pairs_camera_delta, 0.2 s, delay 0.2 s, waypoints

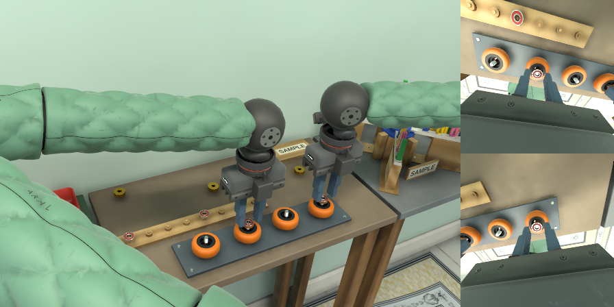R 197 81 951, -6 82 57, 89 -22 40, 28. L 36 122 880, -5 82 57, 89 -22 40, 28. Camera 667, 6 -82 -57

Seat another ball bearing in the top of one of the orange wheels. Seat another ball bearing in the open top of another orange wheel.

R: position x=+0 y=+0 z=+0 rotation rx=-0.2 ry=-0.2 rz=+0.0 grip=-17 | L: position x=-1 y=+0 z=+0 rotation rx=+0.0 ry=-0.3 rz=-0.5 grip=-17
